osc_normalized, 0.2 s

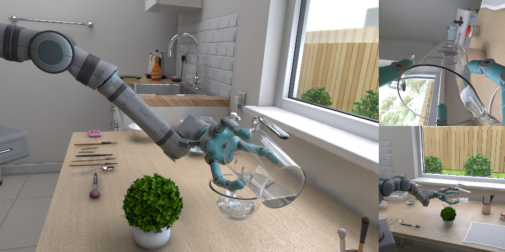R 790 326 931, 83 -55 3, 25 33 -91, 109, tips 0 -66 179, 53 30 178, -57 33 179. Camera 946 -286 1161, -45 86 -25, 88 48 5

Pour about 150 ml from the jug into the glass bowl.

[-0.006, 0.002, 0.005, -0.013, -0.014, -0.002, -0.02, 0.000, 0.000, 0.000, -0.008, 0.010, 0.000, 0.000, 0.000, 0.000]
